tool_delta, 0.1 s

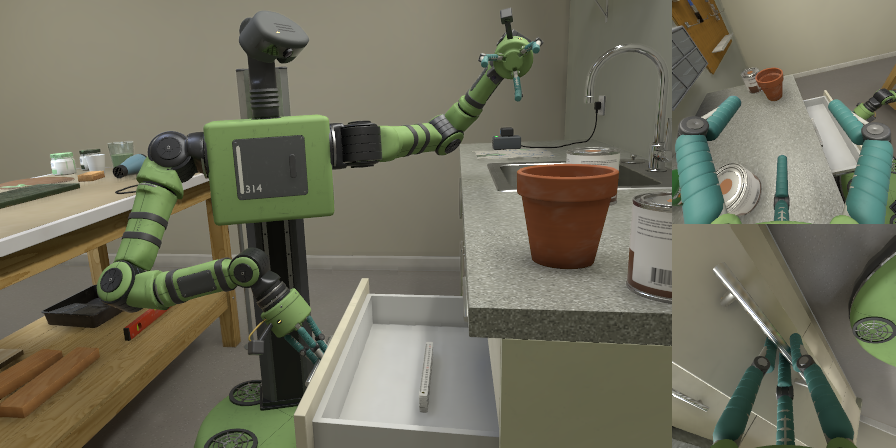R -49 486 912, 57 81 -13, -79 59 18, 18. L 361 -30 1110, -30 27 -91, -93 -30 22, 102. Camera 515, -1 23 97, 100 6 0

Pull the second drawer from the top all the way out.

R501568453490500500482 L500500500500500500500
